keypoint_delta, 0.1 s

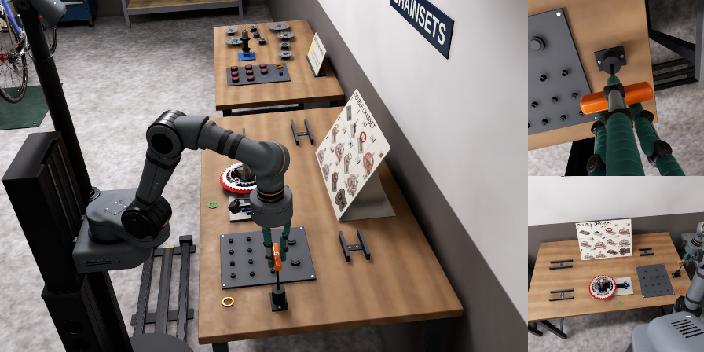R -19 900 945, 0 100 1, 58 1 -82, 27. Base. Camera 1070, -3 57 82, 100 5 0

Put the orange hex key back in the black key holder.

R500505500515500478485500522
